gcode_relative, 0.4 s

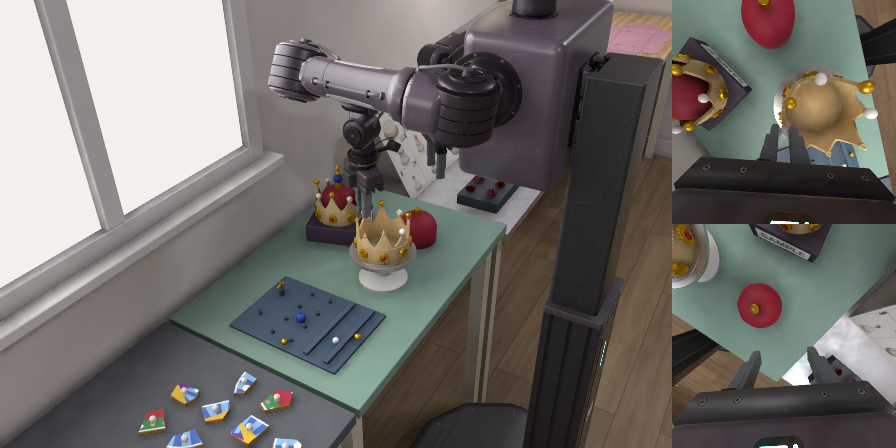R 351 -266 181, 0 0 -100, 70 -71 0, 66. L 409 -6 173, 1 0 -100, -87 50 0, 14. Base. Camera -296 1084 966, 49 -68 -54, -83 -56 -5

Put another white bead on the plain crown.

T2 G91 G1 X0.6 Y-0.1 Z-3.1 A0.0 B0.0 C0.0 S10.9
